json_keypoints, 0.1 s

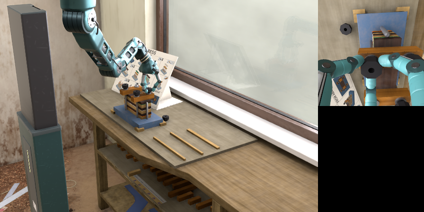R 527 268 197, 0 1 -100, -85 53 1, 29, tips 0 -22 152, 20 11 150, -21 12 152. Base. Camera -487 -1534 926, 48 80 -37, 86 -51 0
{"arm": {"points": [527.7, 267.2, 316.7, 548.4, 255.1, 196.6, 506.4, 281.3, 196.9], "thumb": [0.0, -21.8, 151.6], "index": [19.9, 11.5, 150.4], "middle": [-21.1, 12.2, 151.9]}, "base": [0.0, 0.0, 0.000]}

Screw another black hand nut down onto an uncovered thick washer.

{"arm": {"points": [527.6, 267.3, 316.6, 536.4, 253.3, 196.5, 519.1, 283.3, 196.7], "thumb": [0.0, -9.8, 146.5], "index": [8.8, 5.4, 145.4], "middle": [-5.1, 3.2, 143.9]}}
